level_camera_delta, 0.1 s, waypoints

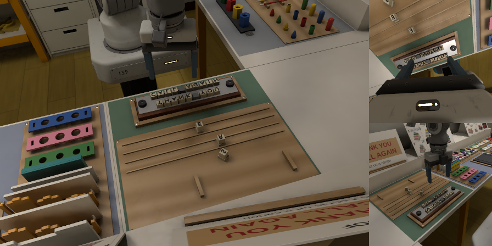R -53 422 523, -1 100 0, -100 -1 1, 87. Camera 1349, -5 75 66, 100 6 0

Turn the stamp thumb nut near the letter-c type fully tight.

R526482500500472499503
